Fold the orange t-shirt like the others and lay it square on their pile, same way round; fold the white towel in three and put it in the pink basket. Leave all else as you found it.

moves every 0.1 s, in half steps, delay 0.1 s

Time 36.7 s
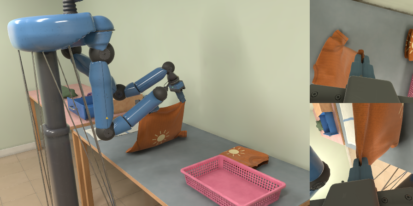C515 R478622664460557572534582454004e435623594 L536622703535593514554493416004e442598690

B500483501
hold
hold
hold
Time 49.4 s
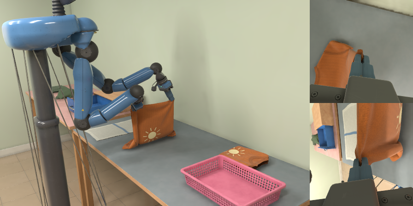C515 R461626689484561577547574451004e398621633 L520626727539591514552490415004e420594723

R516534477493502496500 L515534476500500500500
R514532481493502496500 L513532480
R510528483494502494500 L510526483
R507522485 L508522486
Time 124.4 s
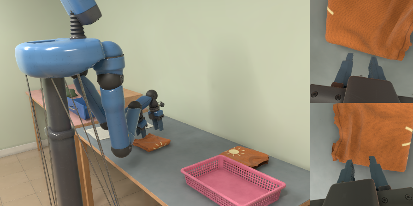C515 R470671697510591540579517442033e449649602 L498672719513599503432507573034e421643690

R538522458485492486500 L533520454504508509500
R532522463487494487500 L530520460503508507500
R524518473489496491500 L521516470502506504500
R517512480491498495500 L513512480501504503500
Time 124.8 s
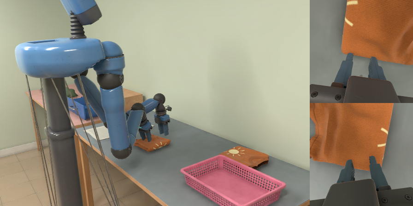C515 R478676689517594530583503445033e449649598 L505676710507600505436501577034e427641688

R508506491495498497500 L507506488
hold
L500500500
hold
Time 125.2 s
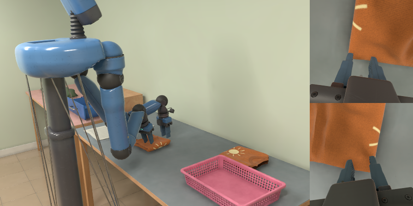C515 R480677687518594528584500446033e449649598 L506678707506600505437500578034e427640687

R501500498
R502504497501502498500 L501504498
R504508498503502499497 L504510493499500502496
R507514497504504498500 L505516489497500505500
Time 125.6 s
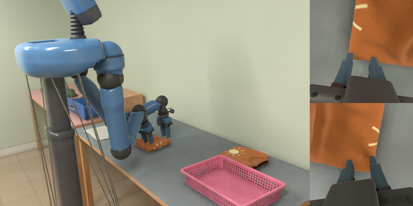C515 R480678686519594528584500445033e449650597 L506679707506600505437500578034e428640687

R508520495504504498500 L505518489497502505494
R505522496504504498500 L504522490497502505500
R504520498504504498500 L502522492495500504500
R502522501 L502522497
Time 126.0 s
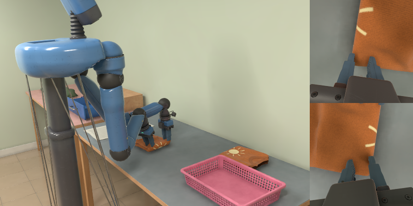C515 R482683686521593530582500442030e448650594 L507684705502600501437500578028e430639687

R500522500 L500522500
R498518499500500500497 L499520502
R500512500 L500514500
R500506500 L500508500
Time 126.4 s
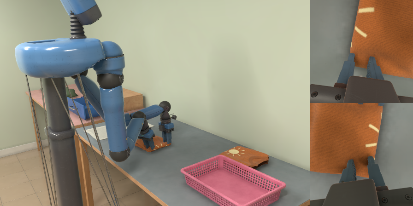C515 R482687686522593530582500442027e448650593 L507688705502600501437500578028e429639687

hold
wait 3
R500502500 L500504500
R501504503
hold
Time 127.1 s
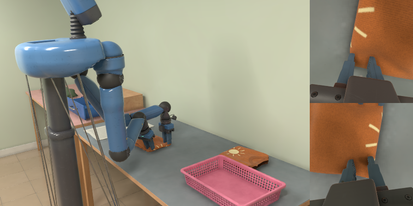C515 R482687686522593531582500442027e448650593 L507688705502600501437500578028e429639687

L500504500
R500502500
L500504500
R500504500 L500504500
R501504503500500500496 L499504502500500500494
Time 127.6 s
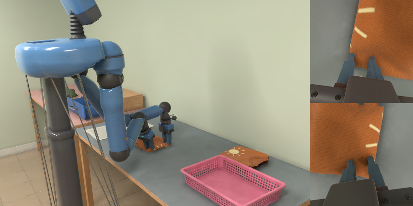C515 R482687686522593531582500442027e448650593 L507688705502600501437500578028e429639687

R499504502
R498504503500500500490 L498504503500500500490
R498504503500500500490 L498506503
R496504502500500500492 L498504503500500500497
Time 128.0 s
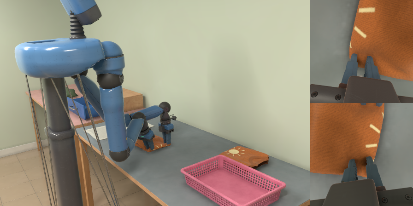C515 R481687687522593531582500442018e448650593 L507689705502600501437500578018e429640687

L496504502
R499504502500500500497 L496504502500500500495
R498506503 L497506505
R495506504499500502494 L497506505499500502494
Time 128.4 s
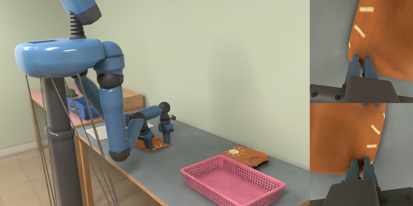C515 R481688687522592531582500442012e448650593 L507689706502600502437500578011e428640687

R492504505499500502494 L493506507499500502494
L495506509
R496506502 L497506505
hold
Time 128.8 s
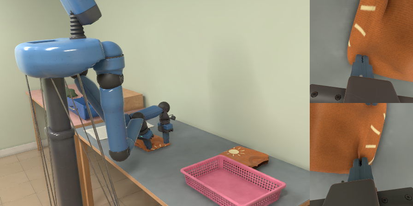C515 R480688688522592531582500442004e448650594 L506689707502600501437500578001e428640688

R500506500
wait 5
L499498502499500502500
L499490502500500504511
L501486503
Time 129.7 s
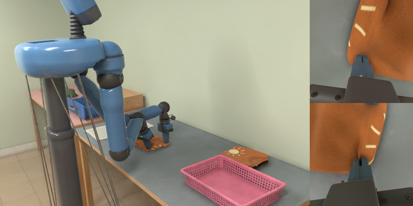C515 R480688688522592531582500442004e448650594 L506688707501600501437500578001e429640688

L502484501500500500527
L502486501
L500492500500500500533
hold
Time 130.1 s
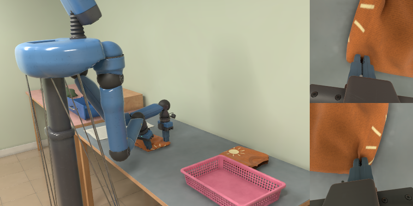C515 R480688688522593531582500442004e448650594 L506685707500600501437500578020e429639688

L500502500
L500506500
L500512500
L500516500
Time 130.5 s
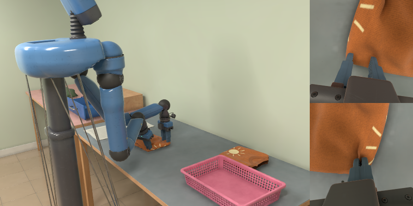C515 R480688688522593531582500442004e448650594 L506686707500600501437500578033e429639688

L500514500
L502508501
hold
L500502500
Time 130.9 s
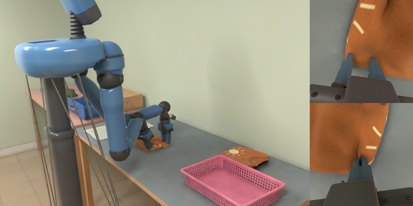C515 R480688688522593531582500442004e448650594 L506688707500600501437499578033e429639688

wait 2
L500504500
L499506502
L499506502
hold
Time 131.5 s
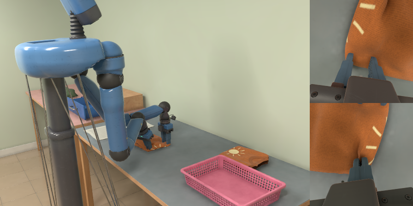C515 R480688688522593531582500442004e448650594 L506688707500600501437500578033e429640688

L500506500
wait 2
L500506500499500502495
L499506502
L498506503500500500490
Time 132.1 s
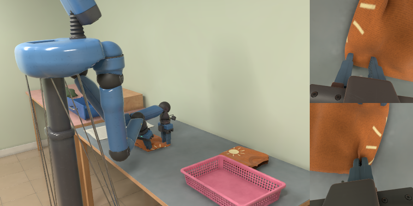C515 R480688688522592531582500442004e448650594 L506689707500600500437499578029e429639688

L498506503
L498506503500500500495
L497506505
L497506505500500500495
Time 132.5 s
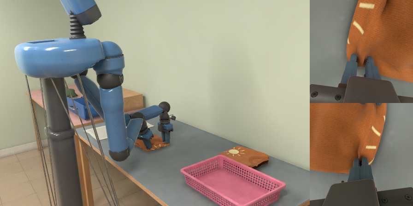C515 R480688688522592531582500442004e448650594 L506689707500600501437500578020e429640688

L497508505
L495508504500500500495
L495508504
L496508507499500502494
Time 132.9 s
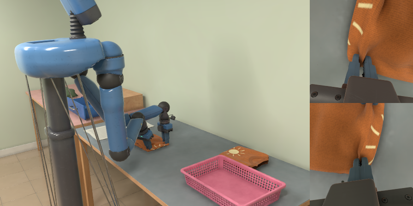C515 R480688688522592531582500442004e448650594 L505689708501600501437500578012e428640688

L495508509499500502494
L493508507
L494508506
hold
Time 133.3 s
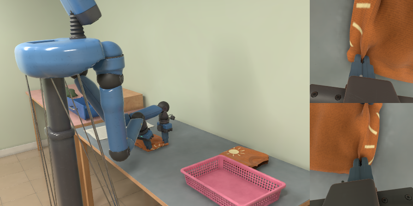C515 R480688688522592531582500442004e448650594 L504689709500600500437500578004e428640689

hold
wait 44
R500500500 L498500503501500498500
R497494501501502503500 L497492505
R497486501504504505500 L498484503500500496500
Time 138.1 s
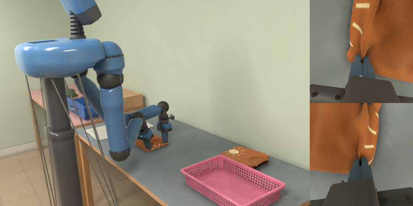C515 R480687688521593531582501442004e448650594 L504688709501600500437501578004e427640689

R499478502506504506500 L499476502502500492500
R499472502506504509500 L499470502502500489500
R499466502506506509500 L502464501503500488500
R500464504506506509500 L503462502503500488500
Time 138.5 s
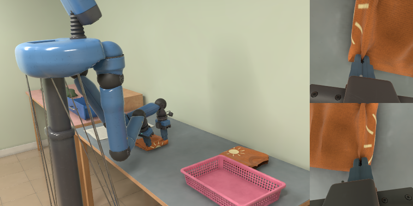C515 R479681688517592535579508439004e448650594 L504682710509600502437504578004e424642688

R501466506507506511500 L503464502502500489500
R502466504507506511500 L502466504500500488500
R503464502506506509500 L503464502498500487500
R505464503506506509500 L505464503497500489500
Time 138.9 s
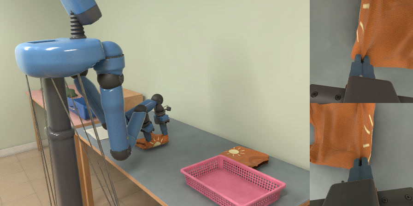C515 R480673689512591539575518436004e449650596 L505674710518598502438510578004e422643688

R505466503506506509500 L508464502497500489500
R508466502505506508500 L510464504497502489500
R510466504504506509500 L510464504497502489500
R511466505505504510500 L512464503496500488500
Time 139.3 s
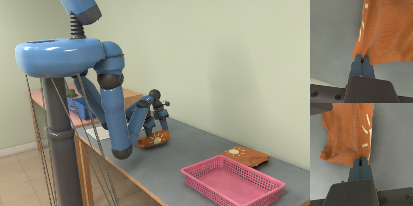C515 R481666690508590542571525434004e451649599 L507666711526597500440516578004e422642689

R511466502506504509500 L512466503496500488500
R511470502505504508500 L512470503497500489500
R508476502503504507500 L511476502498500492500
R506482501502504504500 L506482501499500494500
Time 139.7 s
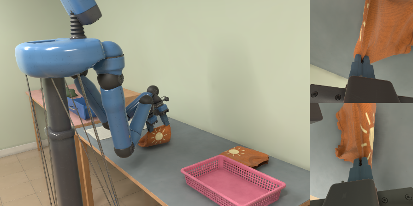C515 R484659690503589545567532433004e453649602 L509659712534594498441523578004e423642690

R506488501502502504500 L504486500
R503492502 L504492500499500497500
hold
R498500499
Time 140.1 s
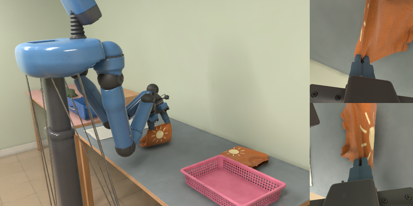C515 R485657691502589546566534433004e454648603 L510657712535593497442524578004e424642691

hold
hold
hold
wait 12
R502496501501500498500 L500496500
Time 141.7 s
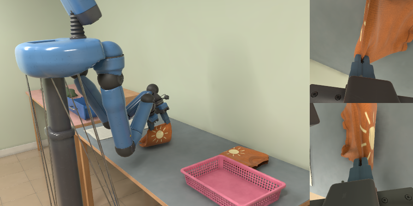C515 R484658691502589546566533433004e454648603 L510657712535593497442524578004e424642691

R502490501503502499500 L502492501
R502486504504502498500 L503486502501500498500
R505484503504500498500 L503484502
R505482503506500499500 L505482503502500497500
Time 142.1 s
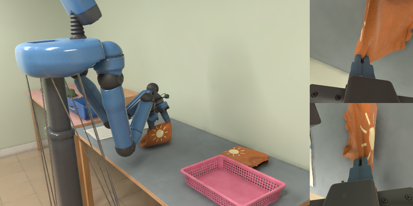C515 R485655691504587548566534433004e454648603 L511655712536593498442524578004e425641691

R507480504506502499500 L507478504
R508476502507502497500 L508476502502500497500
R511472502509502496500 L510472504502500497500
R514470504509502496500 L512470503502500497500
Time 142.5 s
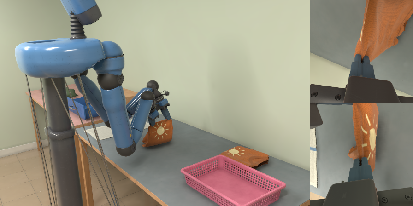C515 R487650692506585553566536434004e454648604 L512650713538592499443525578004e427640692

R516468505509502496500 L515468502502498497500
R518466504510504495500 L520468503503498495500
R521464504512504496500 L522466502503500495500
R522464502512502496500 L522466502503500495500
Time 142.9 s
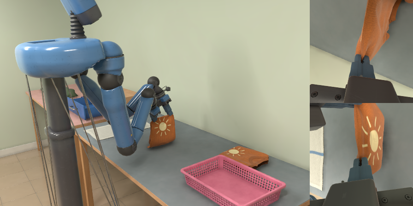C515 R491643693510580559565540436004e456648605 L516643714541591501443525578004e432637693

R522466502510502495500 L522464502503500495500
R525468501509504494500 L525466501503500495500
R526466500504502493500 L528466501503498495500
R530466497504502493500 L530466497503498495500
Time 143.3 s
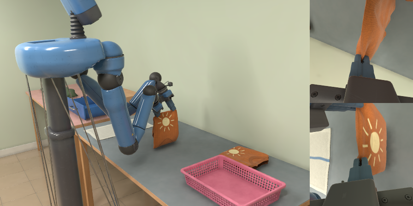C515 R496636693514576564566541437004e457647606 L521636714544590503443525579004e436635693

R534466498504502493500 L534466495503500495500
R536466494502502492500 L537466493503500495500
R539468494502504492500 L540468492
R540470492504504493500 L541470490503500495500
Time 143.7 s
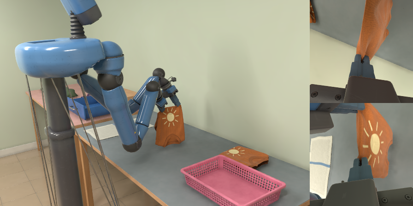C515 R504629692519573565567539437004e462646610 L529629713547588506444525579004e442630693

R541472490504502493500 L541472490503500495500
R542476489502502492500 L541476490503498495500
R542480489502502492500 L544480490505498496500
R542484489501502494500 L542484489504500498500
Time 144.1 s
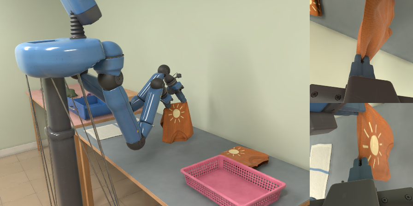C515 R514623690525570567568536436004e467644613 L540623710550586509444525579004e450623692

R542488489500502496500 L542486489502500497500
R542490489499502494500 L543490487502500497500
R545490488496504495500 L546492486502500497500
R546490486496504495500 L546490486
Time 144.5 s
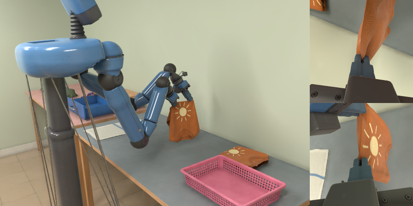C515 R522621688528570566568534435004e471643613 L548621708551585510444524579004e455619691

R545492483496502495500 L544492485501500498500
R547492482498502496500 L545492483504500498500
R548494483498502496500 L548492483504498498500
R548494483496502495500 L549492481
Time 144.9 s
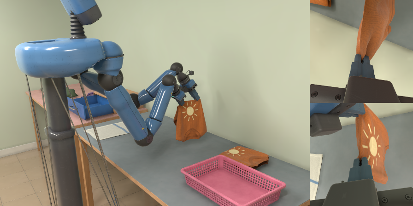C515 R534619684532571563568529433004e478640615 L560619704552585512444523579004e462611688

R549492481496502495500 L548494480502500497500
R547494482498502496500 L547494482
R544496482498504496500 L544496482501500498500
R541496483498504496500 L540494485501500498500
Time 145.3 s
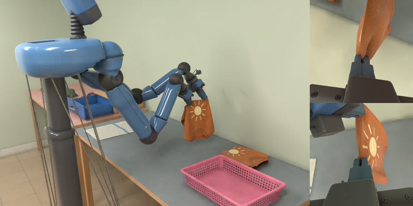C515 R544618681534571561568526432004e482638615 L569619701553584513444523580004e466605686

R537496485498502496500 L536496484502500497500
R533496485 L533496485
R527498486497502498500 L529498487
R523498489 L525498490501500498500
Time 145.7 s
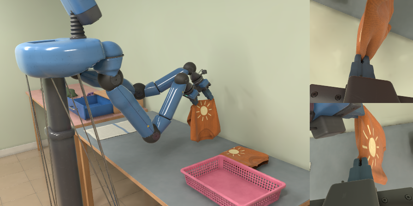C515 R552618677537572559567523430004e487636614 L578618697554583513444523580004e471595684

R520498491499500497500 L520498491
R517498492499500497500 L516498493
R513500494 L513498494
R507500497
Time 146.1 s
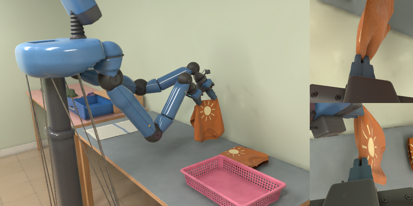C515 R557618675538572558568521429004e489635613 L582618696554583514444523580004e473590683

L501498498
hold
hold
hold
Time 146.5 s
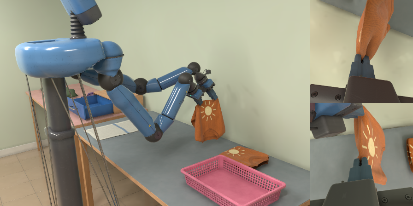C515 R557618675538572558568521429004e489635613 L582618695554583514444523580004e473590683

hold
R497498501
hold
hold
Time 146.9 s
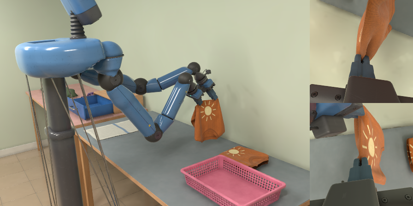C515 R557618675538572558567521429004e489635614 L582618695554583514444523580004e473590683

hold
hold
hold
hold
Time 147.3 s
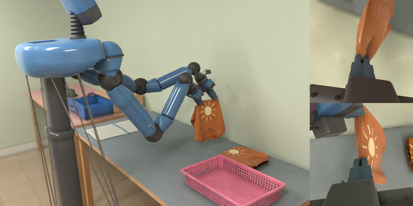C515 R556618675538572558567521429004e489635614 L582618695554583514444523580004e473590683

hold
hold
hold
hold
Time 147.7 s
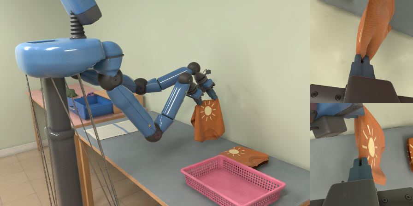C515 R557618675538572558567521429004e489635614 L582618695554583514444523580004e473590683

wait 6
B500498500
B500491500
L500500500502498501500 B501482500
L503500495 B502473500
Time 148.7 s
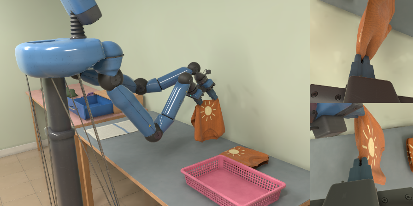C515 R557617674538572558568521429004e491635611 L583618694554583514444523580004e475589680

B502465500
B502458499
B503452499
B503448500
